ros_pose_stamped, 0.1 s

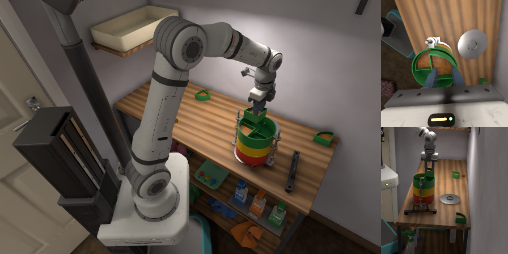R 467 295 224, 0 0 -100, 70 72 0, 35. Base. Camera 236 -379 810, -5 72 -70, 100 0 -7
pose: {position: {x: 0.4670, y: 0.2949, z: 0.2238}, orientation: {x: -0.375, y: -0.927, z: -0.001, w: 0.002}}
gripper: {position: 0.0345}
base: {forward: 0.0000, left: 0.0000, turn_left: 0.000}

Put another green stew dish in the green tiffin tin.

pose: {position: {x: 0.4682, y: 0.2949, z: 0.2166}, orientation: {x: -0.379, y: -0.925, z: -0.001, w: 0.002}}
gripper: {position: 0.0370}
base: {forward: 0.0002, left: 0.0000, turn_left: 0.000}
